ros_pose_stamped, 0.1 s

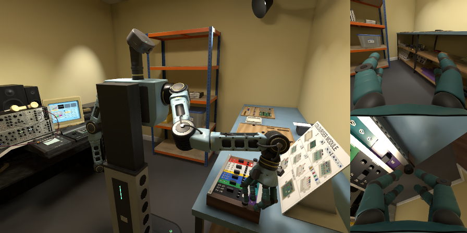R -163 -622 941, -20 17 -97, -64 -77 0, 23, tips 18 -20 131, 19 19 131, -19 19 131, -19 -19 131. L 204 260 733, 83 -54 10, -55 -84 4, 112, tips 19 66 131, 19 -66 131, -19 -66 131, -19 66 131. Base. Camera -730 -601 1401, 86 42 -28, 44 -90 -2
right_pose: {position: {x: -0.1625, y: -0.6224, z: 0.9413}, orientation: {x: -0.933, y: 0.336, z: 0.121, w: 0.045}}
right_gripper: {position: 0.0233}
right_thumb: {thumb_x: 0.0183, thumb_y: -0.0201, thumb_z: 0.1312}
right_index: {index_x: 0.0186, index_y: 0.0195, index_z: 0.1311}
right_middle: {middle_x: -0.0186, middle_y: 0.0194, middle_z: 0.1307}
right_ring: {ring_x: -0.0186, ring_y: -0.0191, ring_z: 0.1306}
left_pose: {position: {x: 0.2044, y: 0.2602, z: 0.7329}, orientation: {x: 0.647, y: -0.179, z: 0.706, w: 0.224}}
left_gripper: {position: 0.1117}
left_thumb: {thumb_x: 0.0186, thumb_y: 0.0661, thumb_z: 0.1311}
left_index: {index_x: 0.0186, index_y: -0.0660, index_z: 0.1311}
left_middle: {middle_x: -0.0186, middle_y: -0.0660, middle_z: 0.1311}
left_ring: {ring_x: -0.0186, ring_y: 0.0661, ring_z: 0.1310}
base: {forward: 0.0000, left: 0.0000, turn_left: 0.000}

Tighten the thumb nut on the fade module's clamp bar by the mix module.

right_pose: {position: {x: -0.1664, y: -0.6314, z: 0.9411}, orientation: {x: -0.991, y: 0.040, z: 0.128, w: 0.007}}
right_gripper: {position: 0.0232}
right_thumb: {thumb_x: 0.0183, thumb_y: -0.0205, thumb_z: 0.1312}
right_index: {index_x: 0.0186, index_y: 0.0193, index_z: 0.1311}
right_middle: {middle_x: -0.0186, middle_y: 0.0189, middle_z: 0.1306}
right_ring: {ring_x: -0.0186, ring_y: -0.0192, ring_z: 0.1306}
left_pose: {position: {x: 0.2043, y: 0.2602, z: 0.7329}, orientation: {x: 0.647, y: -0.179, z: 0.706, w: 0.224}}
base: {forward: 0.0001, left: -0.0001, turn_left: 0.000}
